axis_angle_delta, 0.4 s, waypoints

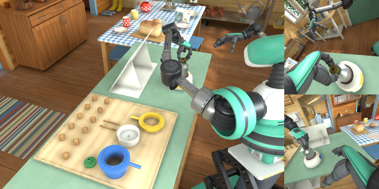R 637 -201 201, -28 71 -65, 92 39 4, 96, tips 15 -12 123, 21 106 124, 4 106 125, -13 107 122, -28 104 102. L 636 79 182, -1 2 -100, -4 100 2, 31, tips 19 -23 124, 24 -68 125, 7 -69 125, -10 -43 56, -22 -41 51. Base. Camera -385 715 858, 73 -27 -63, -35 -94 0

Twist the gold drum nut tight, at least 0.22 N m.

right position: 0.0 0.1 0.0; rotation: -0.96 -0.29 0.03 0.1; thumb: 0.0 0.0 0.0
left position: 0.0 0.0 -0.1; rotation: 0.00 -0.01 1.00 48.0; gripper: 3.7; thumb: -0.1 0.2 0.0; index: 0.0 -0.4 0.0; middle: 0.0 -0.4 0.0; ring: 0.0 0.0 0.0; little: 0.0 0.0 0.0
